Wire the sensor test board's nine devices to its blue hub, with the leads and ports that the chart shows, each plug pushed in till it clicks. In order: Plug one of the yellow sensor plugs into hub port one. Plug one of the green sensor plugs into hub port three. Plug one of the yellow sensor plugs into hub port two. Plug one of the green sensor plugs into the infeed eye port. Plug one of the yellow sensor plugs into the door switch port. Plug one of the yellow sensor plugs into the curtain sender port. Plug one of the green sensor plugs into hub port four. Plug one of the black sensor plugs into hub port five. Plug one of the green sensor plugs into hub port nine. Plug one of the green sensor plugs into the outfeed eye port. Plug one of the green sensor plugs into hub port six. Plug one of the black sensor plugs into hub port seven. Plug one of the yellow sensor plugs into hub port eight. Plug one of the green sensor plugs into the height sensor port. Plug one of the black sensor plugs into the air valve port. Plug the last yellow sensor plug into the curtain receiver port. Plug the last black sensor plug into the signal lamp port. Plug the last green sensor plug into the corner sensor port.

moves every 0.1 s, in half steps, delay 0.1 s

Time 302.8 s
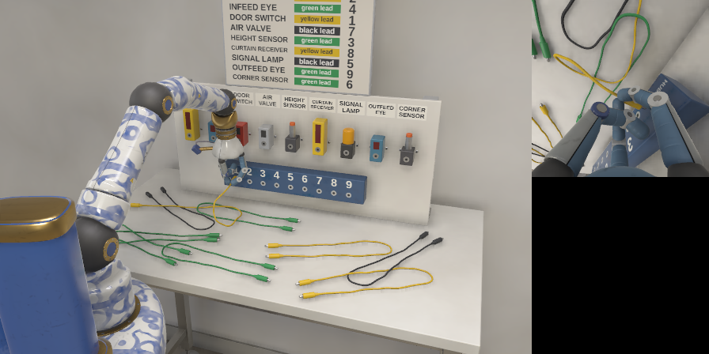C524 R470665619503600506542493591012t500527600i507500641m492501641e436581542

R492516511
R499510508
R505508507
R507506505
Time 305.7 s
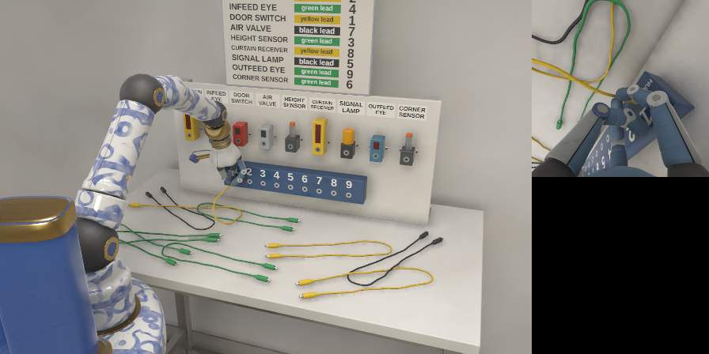C524 R471667624513595528539469587014t500529602i508498641m492499641e433575538

hold
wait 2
R500496500
hold
hold
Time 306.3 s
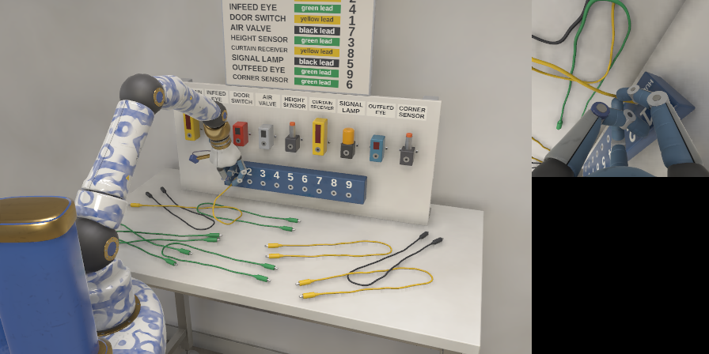C524 R471667624513595528539469587014t500529602i508498641m492499641e433575538

hold
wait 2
Rt500499497i508504500m492504500
Rt500499498i507504499m493504499
hold
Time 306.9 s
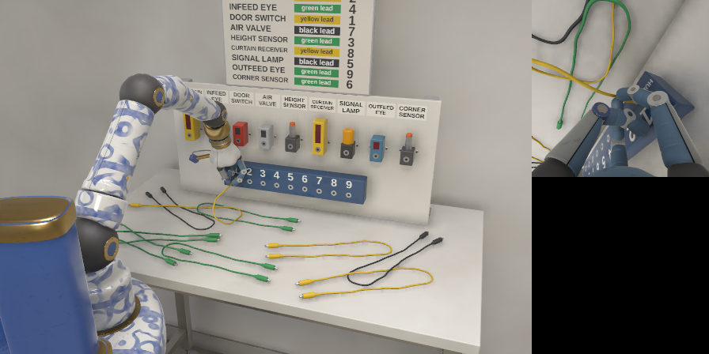C524 R471667624513595528539469587014t500529602i508498641m492499641e433575538

Ri510507503m490507503
Rt500500501i506507505m494506505
Rt500500502i501506504m499505504
Ri498503503m502502503
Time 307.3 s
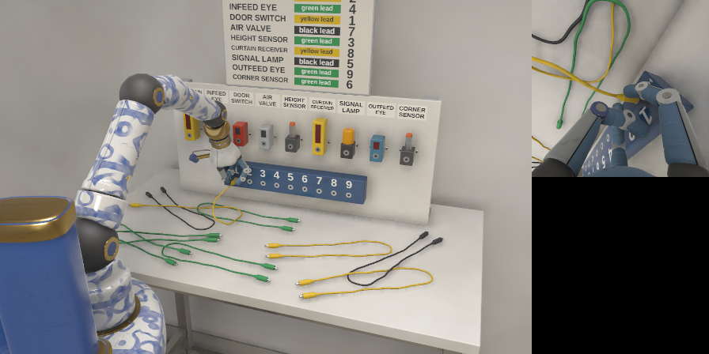C524 R471667624513595528539469587028t500528600i518505642m482506643e433575538

Ri498502502m502501502
Rt500500498i499501502m501501502
Rt500500497
hold
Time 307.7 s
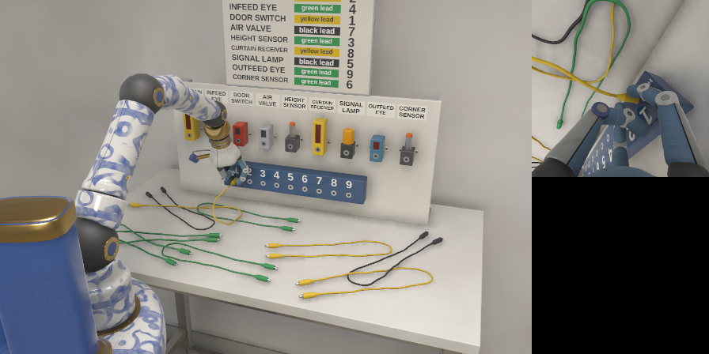C524 R471667624513595528539469587028t500528601i517509646m483509646e433575538

hold
R499494494
R496486487t500500501
R493480474498508502500t500500502
R487480459496518501500
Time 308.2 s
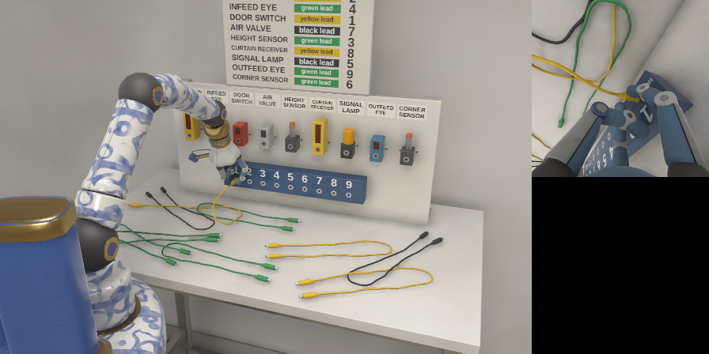C524 R470666623513595529539469587028t500528599i517509646m483510647e432573536

R485482440493534503500t500500502
R482486421491550504500
R479496405490564508500
R479504394490574510500
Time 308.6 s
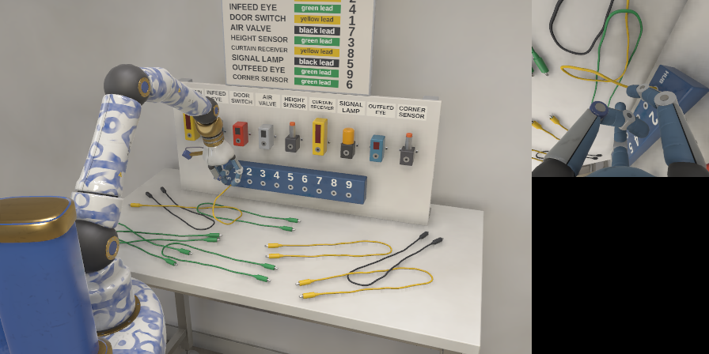C524 R467662611517596522558473576028t500528602i517509646m483510647e426567530

R481518397490578512500
R483532407490578512500
R487544430492572513500
R493550452494562511500
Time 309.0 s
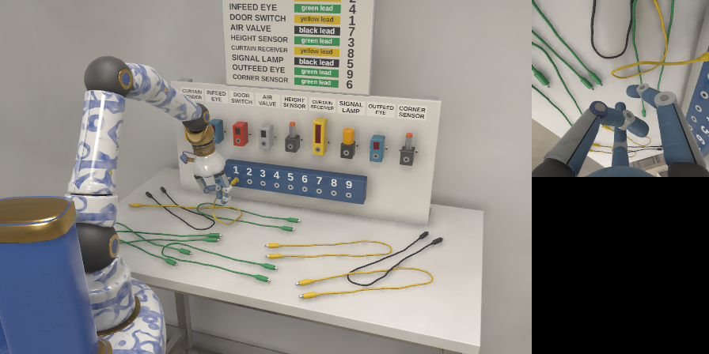C524 R463666590516598507592483536028t500528602i516509646m483510647e420562524

R497544473497544507500
R498532487499528504500
R499516496500514502500
R500506500
